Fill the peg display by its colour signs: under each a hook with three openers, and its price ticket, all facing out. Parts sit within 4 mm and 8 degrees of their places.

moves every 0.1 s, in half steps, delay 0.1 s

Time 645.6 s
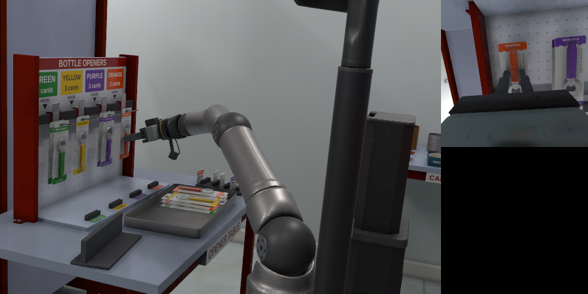C511 R428583686411532532467501406023e511555583

R496500502
hold
hold
hold
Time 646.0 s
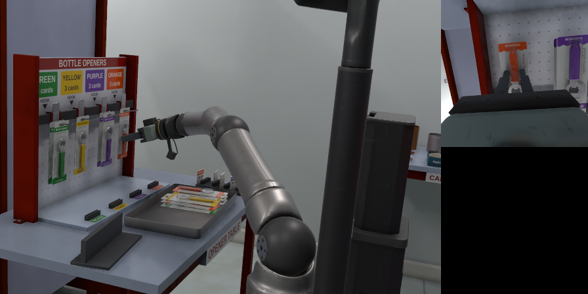C511 R427583686411532532467501406023e510556583

R500500500500500500518
hold
hold
hold
R501500498
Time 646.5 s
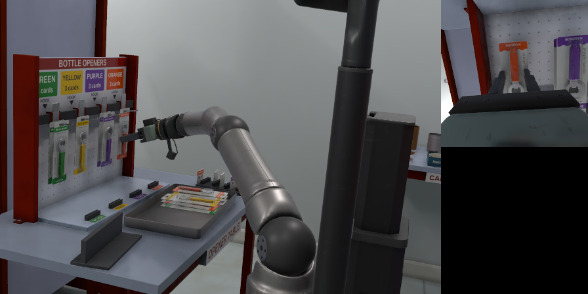C511 R427583686411532532467501406041e510556583

R508500496
R521500494
R545500485
R570500474498500499500
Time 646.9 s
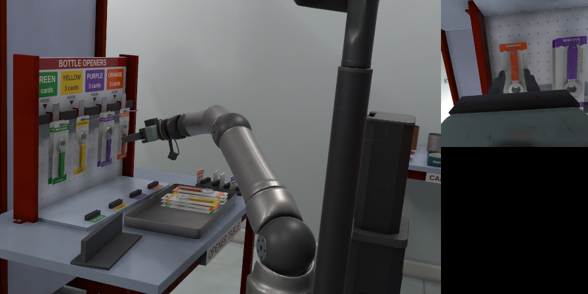C511 R429583686411532532467501406041e512554582

R583502464496500492500
R582512456494498479500
R576528441486496453500
R576542422478494428500
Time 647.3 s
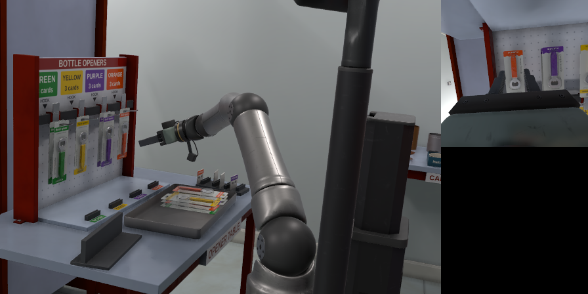C511 R445585678413539531467501406041e521539576

R580548407473496409500
R590550401469496398500
R596546397468496392500
R599538400470496394500
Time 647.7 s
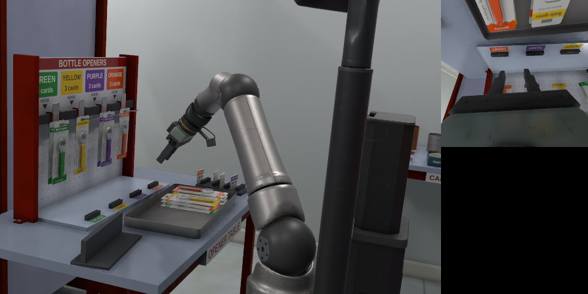C511 R463595658453587515472502404041e510528562

R590528408472496403500
R573518425477498420500
R546510452484500446500
R522504476493500471500
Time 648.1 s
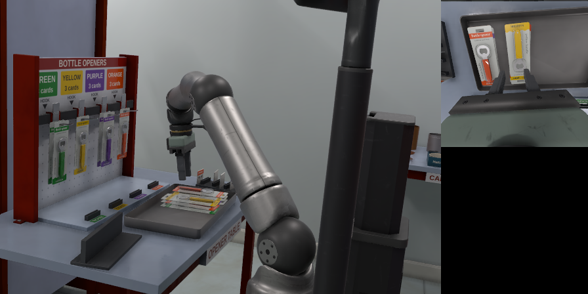C511 R483602639520598495476500403041e496531555

R509502492496498486500
R503500497
hold
hold
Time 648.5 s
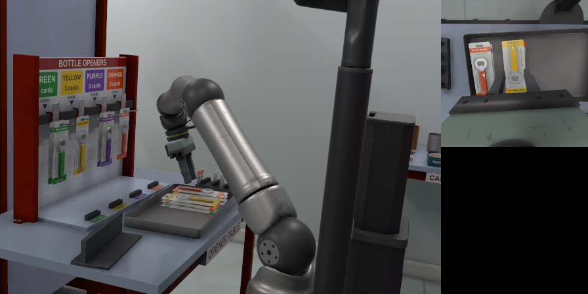C511 R486602635533594492477500403041e492532555

hold
hold
R501506498
R504512498
R510526498
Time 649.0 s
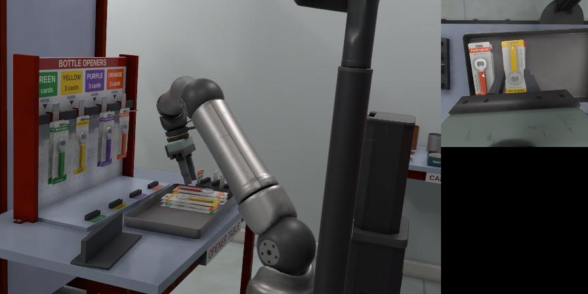C511 R486603635533594492477500403041e492532555

R514540496501502498500
R515548497
R515546497
R513532497
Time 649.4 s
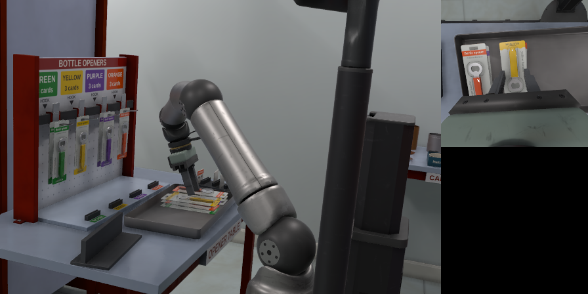C511 R489612634534594492476500403041e491533555

R507516498
hold
R500502500
hold
hold
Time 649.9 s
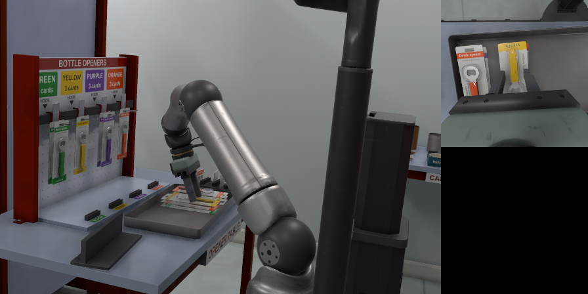C511 R490615634533594492476500403041e491533555

R500500500500500500460
hold
hold
hold
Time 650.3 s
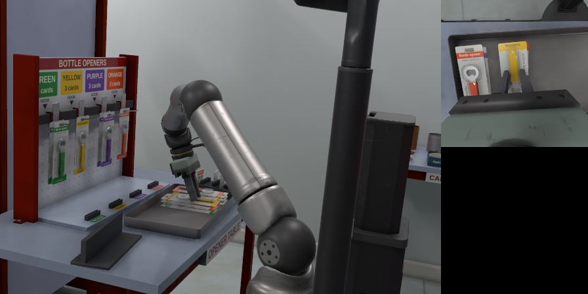C511 R490615634533594492476500403023e491533555

R500498500
R500490500
R498478499
R491454498501500506500
R480432497504500514500
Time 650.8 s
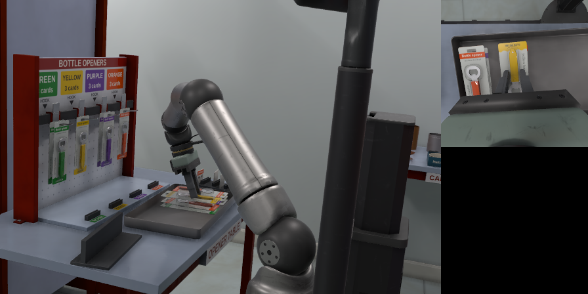C511 R490612634533594492476500403023e492533554

R451428491511502534500
R413438487518504558500
R383450480523504577500
R362462476527504591500
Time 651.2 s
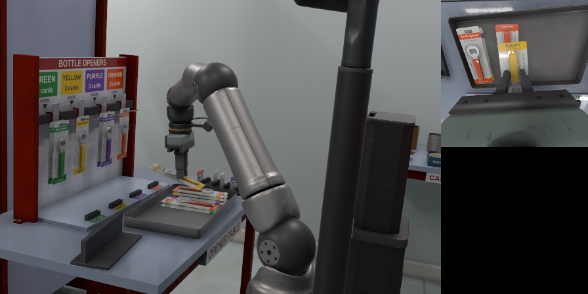C511 R475597632500600502474502404023e499523547

R367466477527504591500
R381466482525504584500
R393466483521504573500
R406470486518504563500e539490503
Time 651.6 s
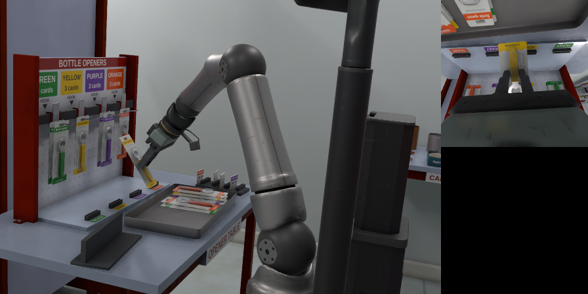C511 R450591627446582518470502404023e513512537

R416474489517504555500e539498521
R421476493517504552500e532506534
R421478496514502547500e511514537
R429482499511502537500
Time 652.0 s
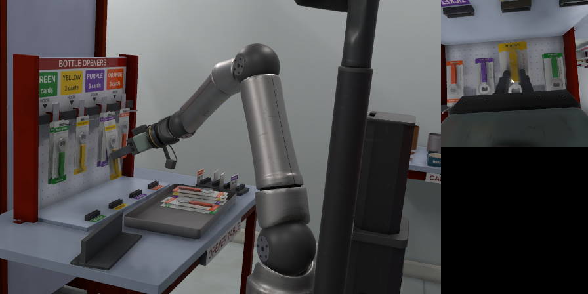C511 R428584624416545530467501406023e520511541

R455490502506502521500
R480496502
R496500502500500503500
hold
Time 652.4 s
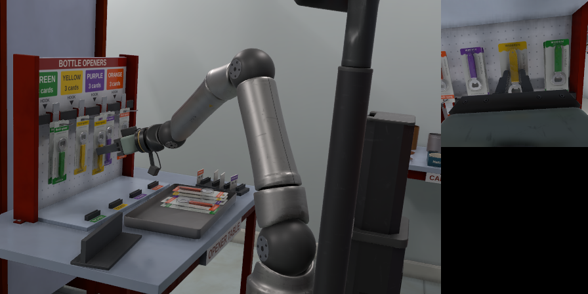C511 R420581625411532532466500406023e518514545

R500500500
hold
hold
R497500503
R495500503
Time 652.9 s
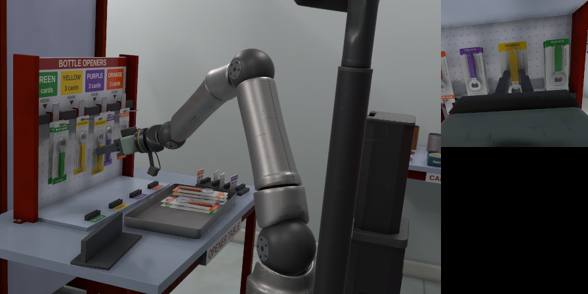C511 R420582625411532532466500406023e518514545

R489500504498500499500
R485500506
R482504506
R481506505
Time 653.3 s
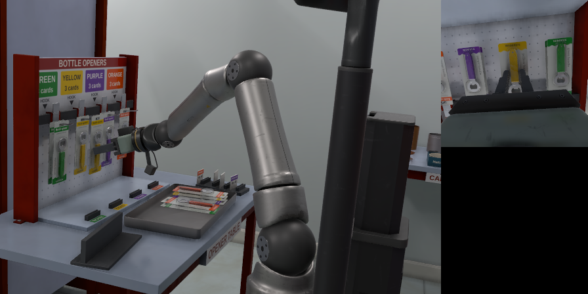C511 R417582626411532532466499406023e517515546

R479504506
R478502508
R478502508
R479502506
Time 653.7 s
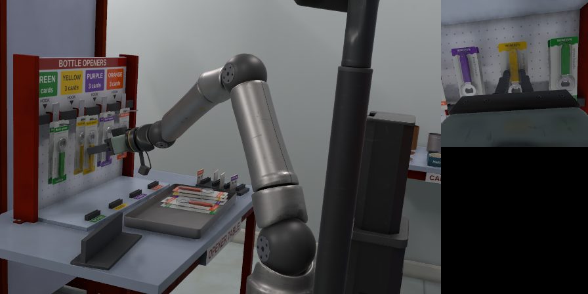C511 R412583628411532532466499406023e515517549

R485502506
R490504502
R496502502
hold
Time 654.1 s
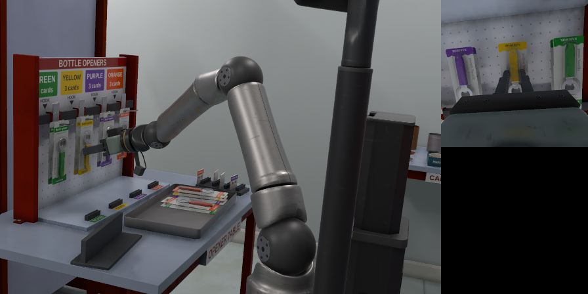C511 R409583629411532532466499406023e513518551

hold
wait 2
R500500500500500500517
hold
hold
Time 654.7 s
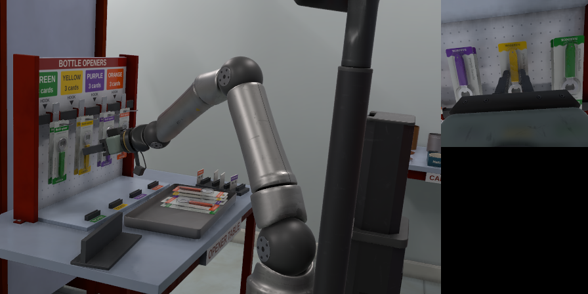C511 R410583629411532532466499406037e513519551

hold
hold
R507500498
R519500492
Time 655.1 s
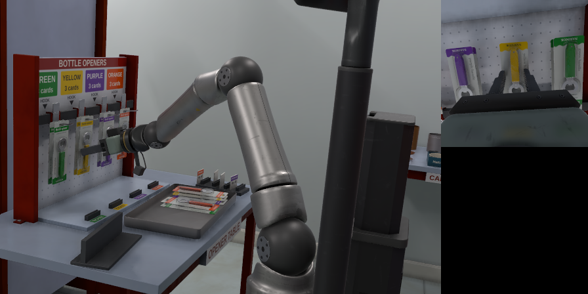C511 R410583629411532532466499406040e513519551

R544498484
R566502479500500497500
R578506480499498489500
R578514489494498479500
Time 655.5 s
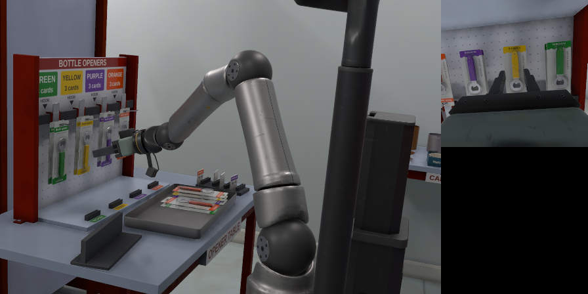C511 R421583625412534532466500406040e517515547

R574524501488498464500e513484472
R569532510485496452500e486492473
R568534514484496446500e464498478
R580536518483496438500e446508485
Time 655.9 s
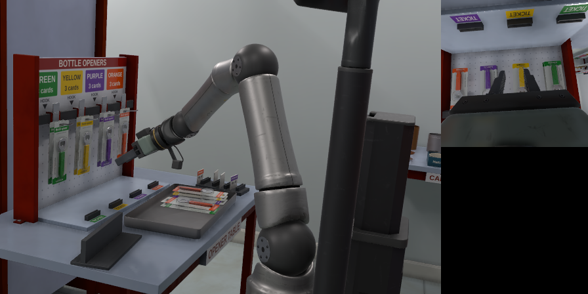C511 R437589625424560525469501405040e520511540

R596542521479496427500e438520501
R611546522476496419500e434534521
R627546528474496407500
R632544527472496401500
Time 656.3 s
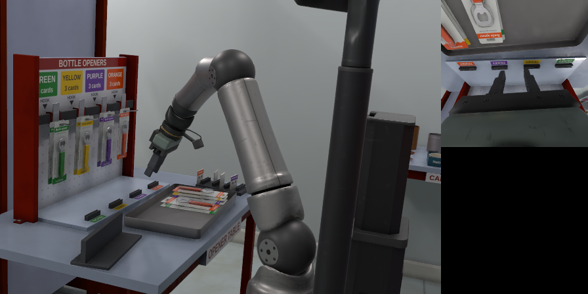C511 R460598630469594511473502404040e507515540

R622536524475496410500
R596526518478496428500
R558514511487498456500
R526508506494498479500
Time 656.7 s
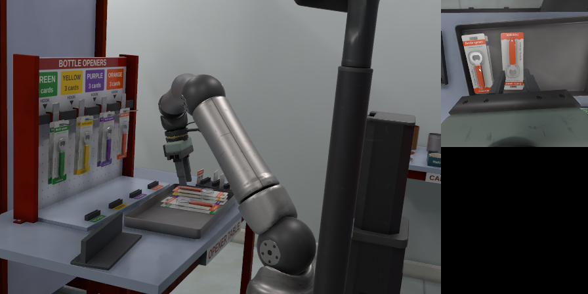C511 R482604635524597495476501403040e493530552

R510504500496500492500
hold
R500502500
R500500500500498500500
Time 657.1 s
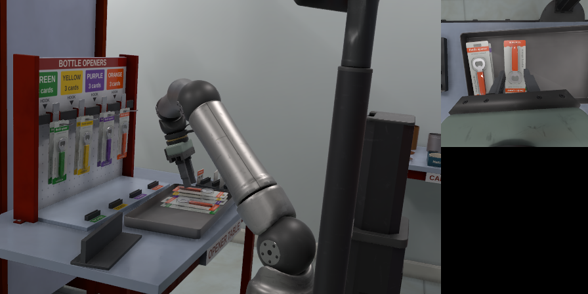C511 R485605635533594492476500403040e490534554

hold
R500500500500500500500
R500500500
hold
R500502500
R501506498
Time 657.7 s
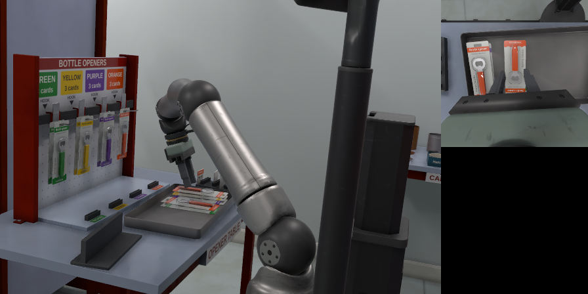C511 R486605635533594492476500403040e490534554

R504514498500502500500
R511528496500506500500
R517542495500508500500
R517548495500508500500
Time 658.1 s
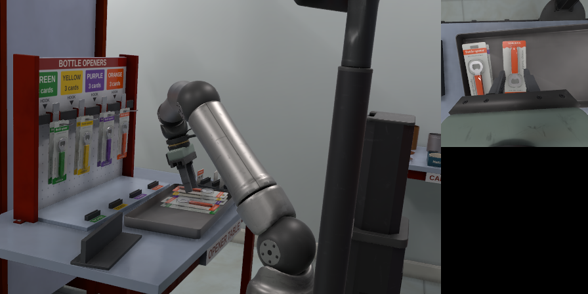C511 R487610635533594491473500404040e490534555

R514542496500506500500
R510528498500504500500
R505514497
hold
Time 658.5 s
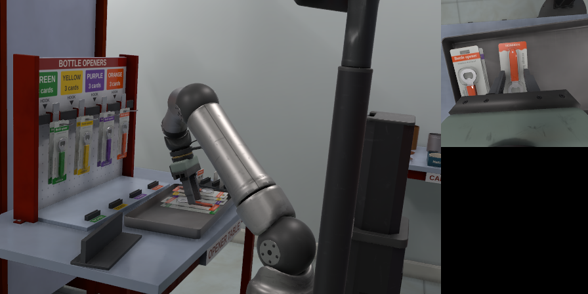C511 R490618634533594489469500405040e489535556

R500500500
hold
hold
R500500500500500500460
hold
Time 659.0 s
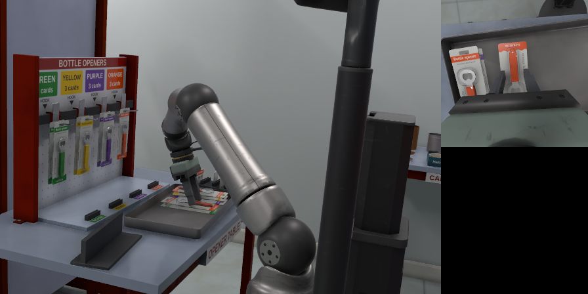C511 R490618634533594489469500405040e489535556

hold
hold
R500498500
R500490500
R499474502
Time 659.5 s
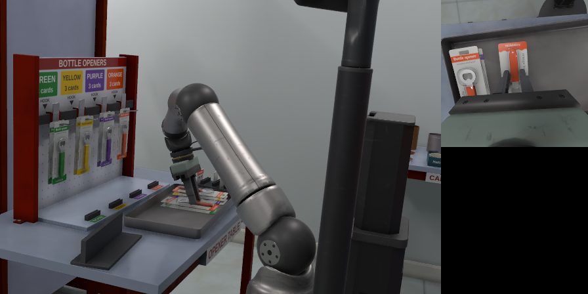C511 R490618634533594489469500405022e489535556

R497446503500500503500
R488426511504502511500
R469420532512502530500
R444430557519500553500
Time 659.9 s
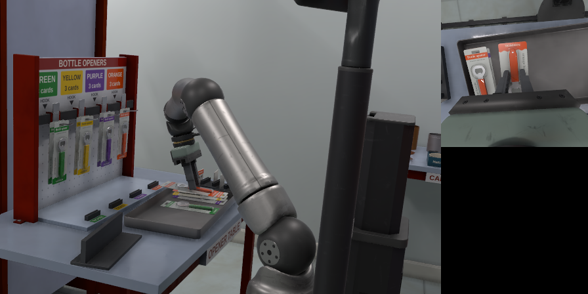C511 R488605636526596492469500405022e492532554

R419448581525500577500
R400460599532500595500
R393462607535502603500
R392456608536502606500
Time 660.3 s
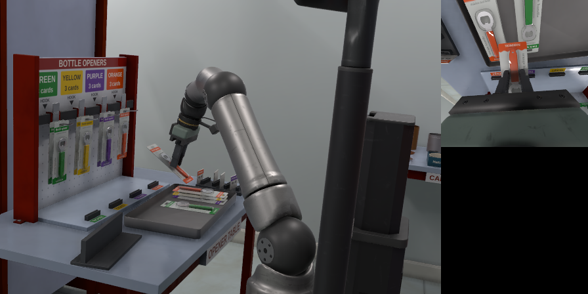C511 R469594654467594511469500405022e504528559

R392454608534502602500
R401454600531502589500
R419464578524504568500
R439476554515504545500
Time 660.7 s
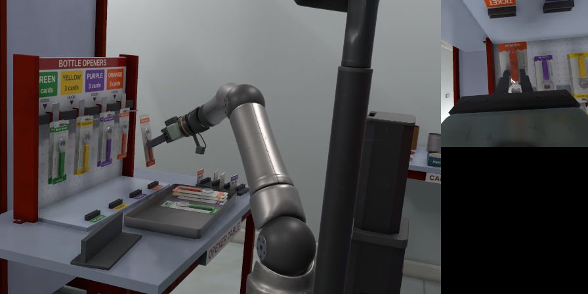C511 R447584676416547529468500405022e517535572

R463490527508502522500
R485500509
R494500501500500503500
hold
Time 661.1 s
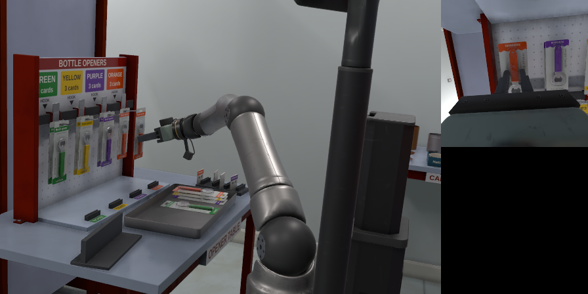C511 R440581681411532532466500406022e518543578

hold
R500500500
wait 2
R497500500
R493500502501500498500
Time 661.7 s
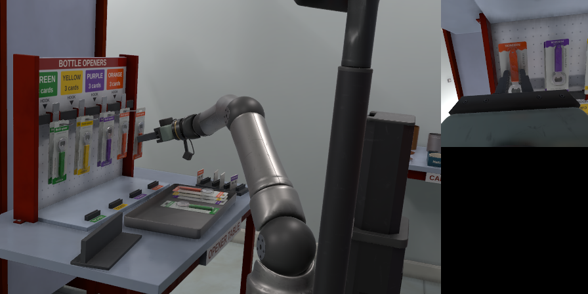C511 R440582681411532532466500406022e518543578

R489500504
R486500504
R483502505
R482504506
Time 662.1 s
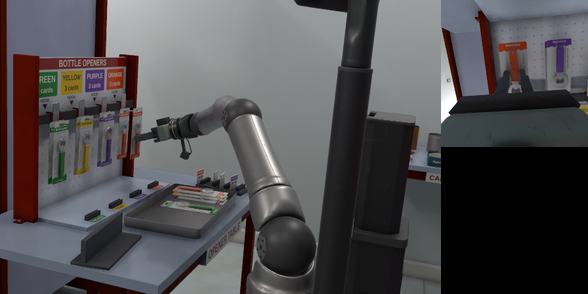C511 R437582682411532532466501406022e517545579

R480504509
R477504510
R477504507
R479502506
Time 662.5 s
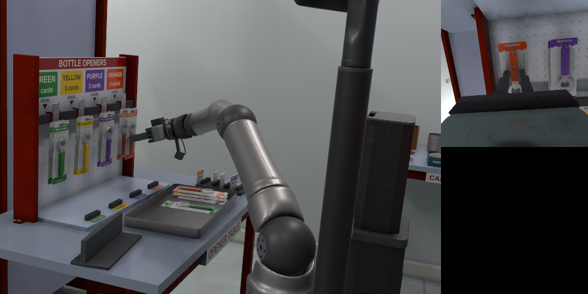C511 R433583684411532532467501406022e514549580

R485502506
R491502505
R496502502
hold
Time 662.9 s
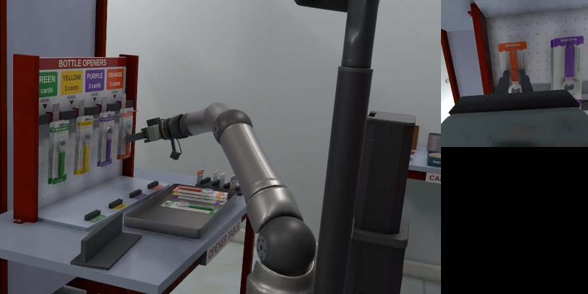C511 R430583685411532532466501406022e512552582

hold
hold
R500500500500500500518
hold
hold
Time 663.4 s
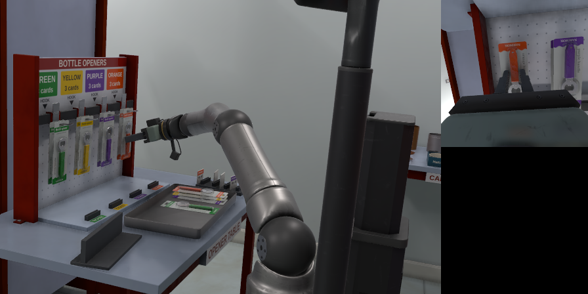C511 R430583685411532532466501406023e512552582

hold
hold
R507500498
R519500492
R544498484
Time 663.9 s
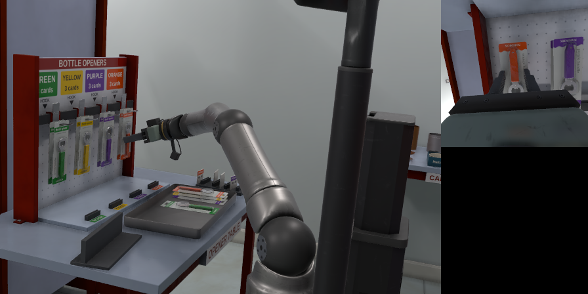C511 R430583685411532532466501406040e512552581

R566500476498500499500
R575506468496498489500
R569518458492498475500
R567536439485496449500
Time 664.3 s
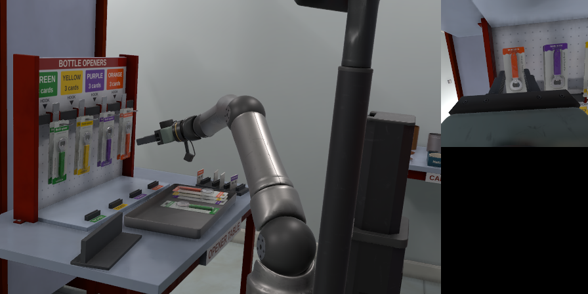C511 R443584680412535532467501406040e519541577

R571552421478494426500
R578560409473494409500
R590562401471496399500
R596558397469496395500
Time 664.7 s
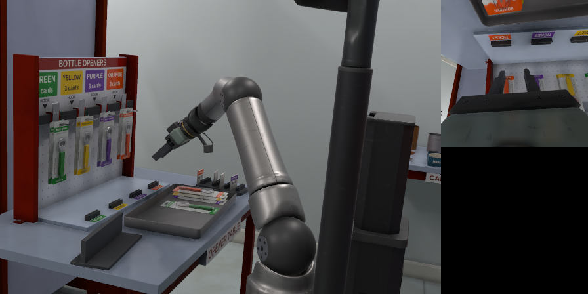C511 R459594663440577520471502404040e513530565

R596552400469496395500
R586540412473496406500
R570528426479496421500
R545516454486498447500
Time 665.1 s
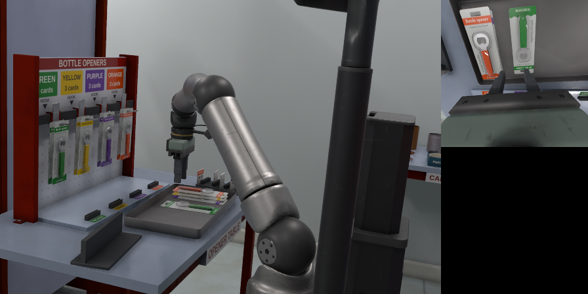C511 R477605644500600501475501403040e497531556

R520508478491500472500
R509504492497500487500
R501502496
hold
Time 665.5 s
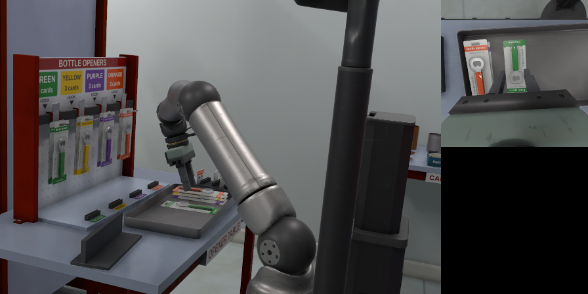C511 R486608635533594492476500403040e490534555

hold
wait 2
R502504501
R506512499
R510528498498502499500
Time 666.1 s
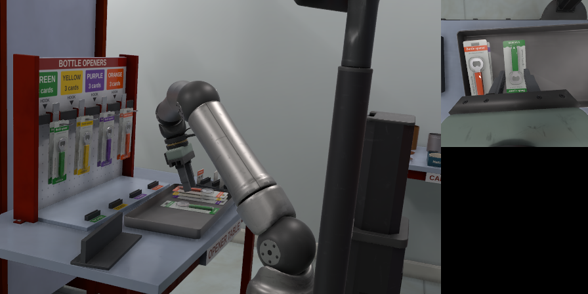C511 R486609635533594492476501403040e490534554

R514540496
R515546494500502500500
R515544494
R511532496500502500500
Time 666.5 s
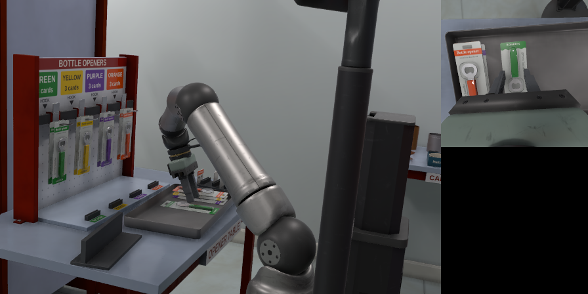C511 R489617634534594491475500403040e489535555

R507518498
hold
hold
hold
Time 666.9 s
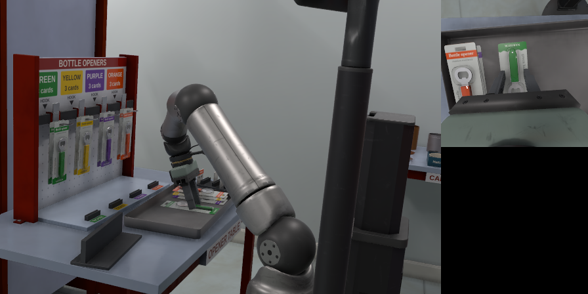C511 R490621634534594491474500403040e489536555

hold
hold
R500500503
hold
hold
hold
R500500500500500500460
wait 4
